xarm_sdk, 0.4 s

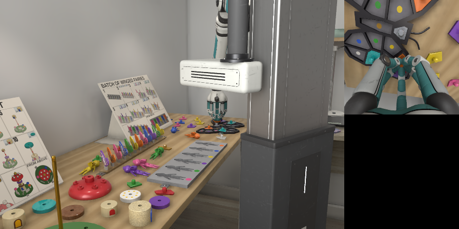R 563 -315 33, 0 1 -100, 99 -13 0, 7, tips 0 -12 145, 11 -4 145, 7 9 145, -7 9 145, -11 -4 145. Base. Camera -652 801 407, 81 -55 -21, -57 -82 -2
arm.set_servo_cartesian([563.4, -315.4, 32.6, 179.9, -0.4, 82.4])
arm.set_gripper_position(38)
arm.move_thumb(0.0, -11.9, 145.4)
arm.move_index(11.2, -3.8, 144.9)
arm.move_middle(6.8, 9.1, 145.2)
arm.move_ring(-6.5, 9.3, 145.1)
arm.move_little(-11.1, -3.8, 145.2)
base.move(0.0, 0.0, 0.0)

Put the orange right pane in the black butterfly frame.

arm.set_servo_cartesian([563.8, -314.7, 30.8, 179.7, -0.2, 82.4])
arm.set_gripper_position(0)
arm.move_thumb(0.0, 1.6, 137.3)
arm.move_index(-7.2, 2.2, 132.0)
arm.move_middle(-5.2, -7.0, 132.0)
arm.move_ring(5.3, -7.1, 131.3)
arm.move_little(8.9, 1.3, 131.2)
